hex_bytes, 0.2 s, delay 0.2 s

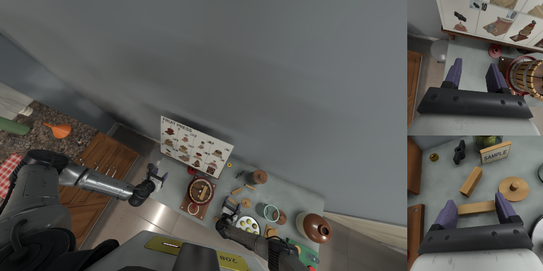R 192 989 -84, 46 50 74, 85 0 -53, 75. L -238 782 75, 25 77 59, 92 0 -40, 50. Base. Head 11 69. Camera 1023, 0 93 36, 100 0 0

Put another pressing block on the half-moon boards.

8797FF7B88008008004E280080080080080080077B800800800800800
